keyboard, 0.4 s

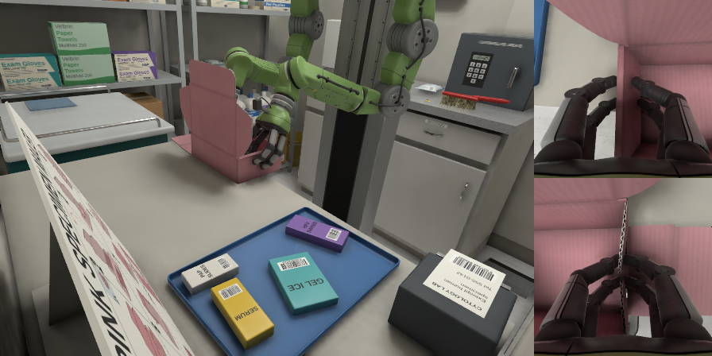R -147 375 943, -28 91 -32, -68 5 73, 0, tips 19 -7 146, 18 6 144, -18 7 145, -18 -5 145. L -8 350 773, -36 81 -46, -66 12 74, 17, tips 18 19 146, 18 -14 147, -18 -10 147, -18 30 147. Base. Camera 1279, 2 46 89, 100 -5 0

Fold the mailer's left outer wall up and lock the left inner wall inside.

L> i1 j1 x17 thumb 0 -25 -12 index 0 36 -21 middle 0 31 -23 ring 0 -36 -15
